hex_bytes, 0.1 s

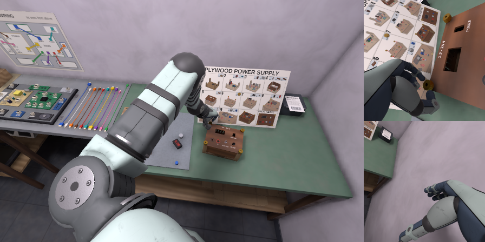R 520 214 -184, 0 100 0, 69 0 73, 81, tips 13 -10 103, 18 89 104, 3 90 105, -11 90 102. L 136 680 516, 0 100 -1, -78 0 -62, 14, tips 15 -20 90, 14 -59 91, 6 -36 62, -8 -34 55. Base. Head 43 52. Camera 763, 0 79 62, 100 0 0

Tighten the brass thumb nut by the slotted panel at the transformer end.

7FC7FE8018008008000008008008008008008008008008008008008008077F6801800800800D14800800800800800800800800800800800800800800800800800
